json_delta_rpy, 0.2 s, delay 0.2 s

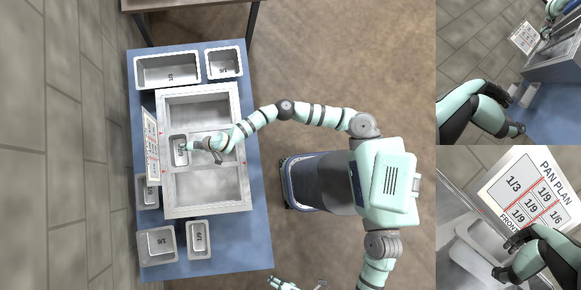R 823 -226 169, 39 -7 -92, 91 -10 40, 35, tips 13 15 104, 18 63 105, 3 63 105. L 518 329 262, 34 -16 -93, -84 39 -38, 37, tips 12 -14 105, 18 -64 106, 4 -65 106. Base. Camera 702 -62 1349, -1 -14 -99, -99 10 0

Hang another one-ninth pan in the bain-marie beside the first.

{"right": {"position": {"x": -0.1, "y": 0.2, "z": 23.2}, "grip": 0.44}, "left": {"grip": 0.46}}
